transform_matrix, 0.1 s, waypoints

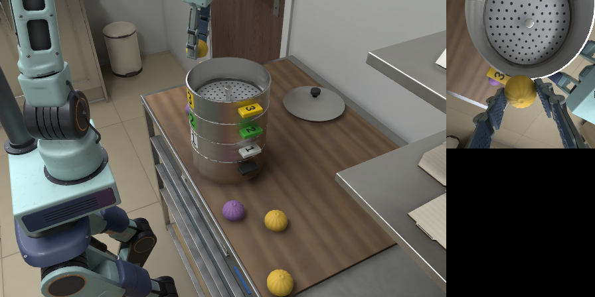R 395 83 344, -10 10 -99, -70 -71 0, 53. Base. Camera 71 -755 789, 32 68 -67, 90 -43 -1
matrix: 0.703 -0.704 -0.099 0.395 -0.697 -0.710 0.102 0.083 -0.142 -0.003 -0.990 0.344; gripper: 0.053
base: 0.000 0.000 0.000

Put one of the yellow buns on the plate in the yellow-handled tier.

matrix: 0.705 -0.703 -0.096 0.395 -0.696 -0.711 0.097 0.036 -0.137 -0.002 -0.991 0.338
